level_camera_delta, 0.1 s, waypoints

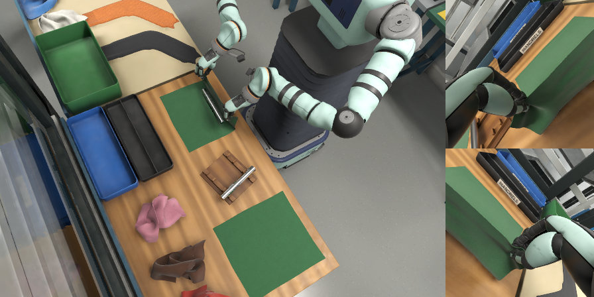R 17 1060 766, -9 100 -5, -87 -10 -49, 0, tips 13 37 102, 18 44 105, 4 43 104. L 110 1062 601, -8 100 -4, 87 9 49, 0, tips 10 -37 104, 17 -42 105, 2 -40 106. Base. Camera 1938, 8 91 40, 100 -8 0

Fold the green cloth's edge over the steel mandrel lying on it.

R484503492509500483500t502513494i498488495m500496498 L485503491509500483501t505480491i499514493m503509495 B500500499
